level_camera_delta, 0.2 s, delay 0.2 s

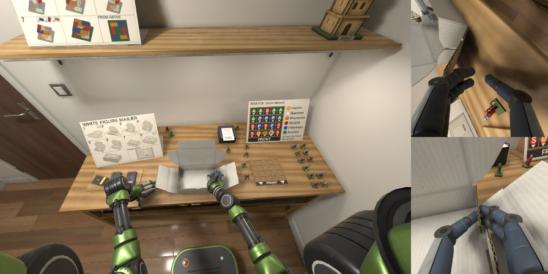R 62 854 433, 8 50 86, 100 0 -9, 0, tips 0 -7 144, 12 6 146, -12 6 145. L -289 854 343, 59 67 45, -53 74 -41, 18, tips 0 18 146, 12 -16 146, -12 -17 147. Base. Head -5 50. Camera 894, 0 76 65, 100 0 0

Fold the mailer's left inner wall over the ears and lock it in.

R498507497502499500500t500528482i500479489m500478489 L538468526500515500516t500508500i500491500m500491500 B500500500
